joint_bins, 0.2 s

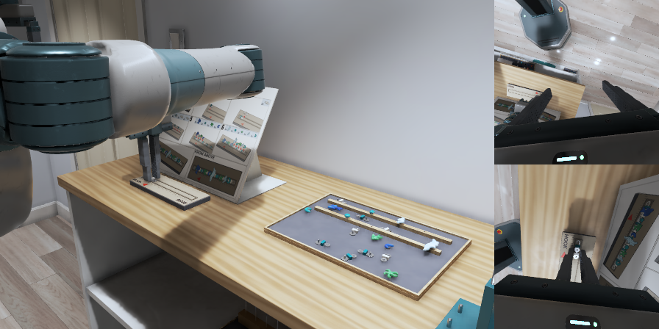R joints 87 11 -97 82 -92 82 6, 635 22 31, 0 -1 -100, 91 -41 0, 17. L joints 115 54 -90 115 -68 102 -116, 502 287 302, 0 0 -100, 0 100 0, 128. Torso joints 701. Base. Camera -302 -592 456, 88 32 -34, 34 -94 -1

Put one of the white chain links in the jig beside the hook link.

128 128 128 128 128 128 128 53 128 128 128 128 128 128 128 255 128 128 128 128
